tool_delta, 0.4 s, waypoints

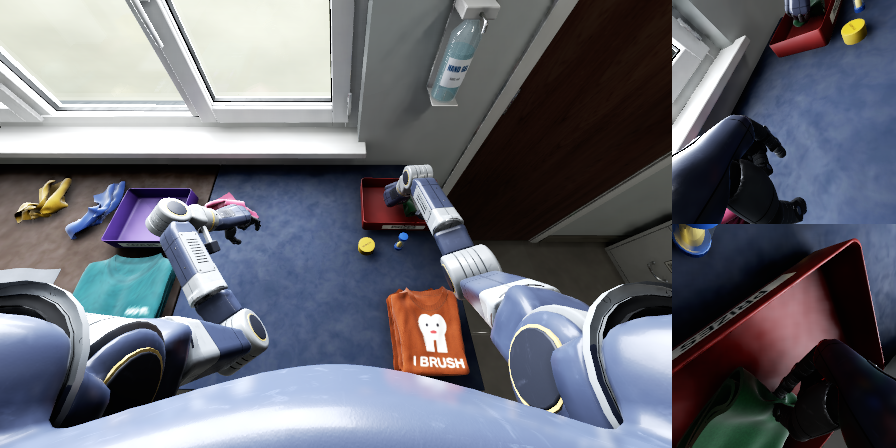R 249 743 523, 53 73 43, -81 58 0, 0, tips 11 36 123, 17 55 126, 7 44 67, -10 41 60, -21 40 53. L -271 656 337, 0 100 -1, -72 0 -69, 33, tips 15 -14 124, 15 -80 125, 6 -43 74, -10 -40 66, -21 -39 59. Base. Head 0 60. Camera 778, 0 87 49, 100 0 0

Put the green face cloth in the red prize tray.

R500500500500500500522t505484501i498516499m500500507r500500504l500500506 L500500500500500500501t500500500i500500500m500500500r500500500l500500499 B500500500
